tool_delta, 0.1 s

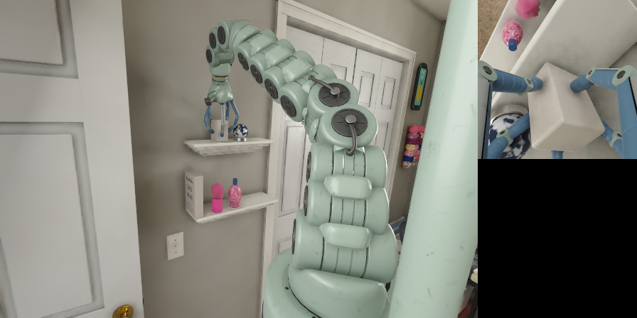R -73 60 899, -3 86 50, -21 -50 84, 62, tips 0 -38 191, 33 -11 190, 24 34 191, -19 27 191, -30 -10 190. Camera 401, 1 20 98, 100 -3 0

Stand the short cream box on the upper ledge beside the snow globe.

R500500501500500500502t500498500i500500500m501501500r499501500l498499500
